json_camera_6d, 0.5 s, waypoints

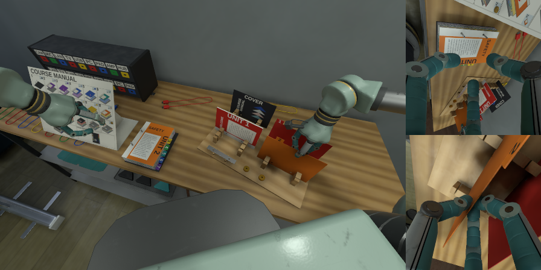R 342 63 597, -10 72 69, 57 -53 63, 0, tips 0 -9 146, 5 3 145, -5 3 146. L -365 -41 559, 26 25 93, -46 -82 35, 40, tips 0 28 147, 24 -14 146, -24 -14 146. Base. Head -13 52. Camera 652, 0 -61 -79
{"right": {"position": [0.342, 0.063, 0.597], "rotation": [-0.818, -0.452, 0.355, 0.566, -0.527, 0.634], "gripper": 0.000, "thumb": [0.000, -0.009, 0.146], "index": [0.005, 0.003, 0.145], "middle": [-0.005, 0.003, 0.146]}, "left": {"position": [-0.365, -0.041, 0.559], "rotation": [-0.851, 0.517, 0.095, -0.459, -0.818, 0.347], "gripper": 0.040, "thumb": [0.000, 0.028, 0.147], "index": [0.024, -0.014, 0.146], "middle": [-0.024, -0.014, 0.146]}, "base": [0.000, 0.000, 0.000], "head": [-0.228, 0.909]}

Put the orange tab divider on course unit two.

{"right": {"position": [0.331, -0.044, 0.462], "rotation": [-0.808, -0.478, 0.344, 0.581, -0.553, 0.597], "gripper": 0.043, "thumb": [0.000, 0.021, 0.124], "index": [-0.028, -0.016, 0.111], "middle": [0.029, -0.017, 0.110]}, "left": {"position": [-0.365, -0.041, 0.559], "rotation": [-0.851, 0.517, 0.095, -0.459, -0.818, 0.347], "gripper": 0.040, "thumb": [0.000, 0.028, 0.147], "index": [0.024, -0.014, 0.147], "middle": [-0.024, -0.014, 0.147]}, "base": [0.000, 0.000, 0.000], "head": [-0.227, 0.908]}
